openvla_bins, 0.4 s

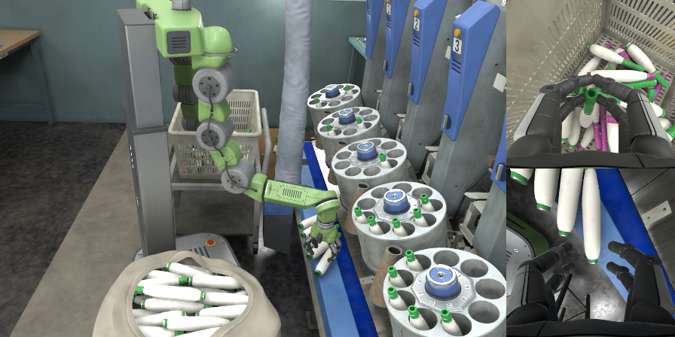R 256 308 1518, 6 78 63, 86 28 -43, 52, tips 18 -34 146, 18 34 147, -18 34 147, -18 -34 147. L -272 -269 2249, -33 45 83, 85 -24 47, 0, tips 18 8 143, 18 -3 142, -18 -14 146, -18 15 146. Base. Camera 1566, 3 -86 -50

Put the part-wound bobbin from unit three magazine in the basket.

128 128 128 128 128 128 105 128 128 128 128 128 128 128 128 128 128 128 128 118 155 160 128 128 128 0 128 139 134 128 112 137 128 114 137 128 143 137 128 128 128
